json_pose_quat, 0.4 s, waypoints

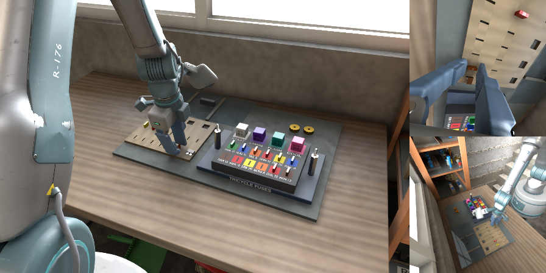R 535 122 37, 19 -1 -98, 98 -1 19, 23. Base. Camera -29 -254 559, 71 37 -60, 44 -90 -4
{"arm": {"position": [0.535, 0.122, 0.037], "rotation": [0.069, 0.707, 0.701, 0.066], "gripper": 0.023}, "base": [0.000, 0.000, 0.000]}

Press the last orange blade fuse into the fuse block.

{"arm": {"position": [0.534, 0.122, 0.030]}}
